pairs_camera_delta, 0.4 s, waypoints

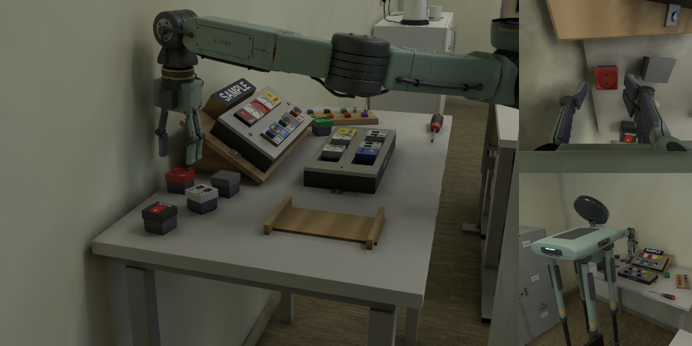R -165 -45 1203, -4 93 37, 91 19 -37, 60. Base. Camera 464, -1 -94 -35

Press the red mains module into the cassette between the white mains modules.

position x=+0 y=+3 z=+2 rotation rx=+0.0 ry=-0.1 rz=+0.2 | base forward=+0 left=+0 turn_left=+0.0
